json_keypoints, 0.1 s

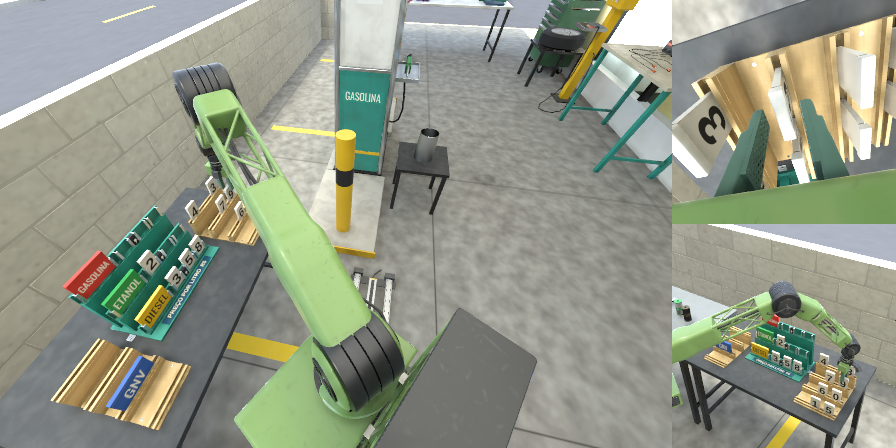R 1013 -250 123, 0 1 -100, -88 -48 0, 34. Base. Camera -8 135 966, 44 -50 -75, -75 -66 0
{"arm": {"points": [1013.3, -251.1, 243.3, 1036.7, -236.7, 123.4, 989.3, -262.6, 123.2]}, "base": [0.0, 0.0, 0.000]}

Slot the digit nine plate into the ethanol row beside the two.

{"arm": {"points": [1013.4, -250.0, 227.3, 1037.4, -236.0, 107.4, 990.0, -261.9, 107.1]}}
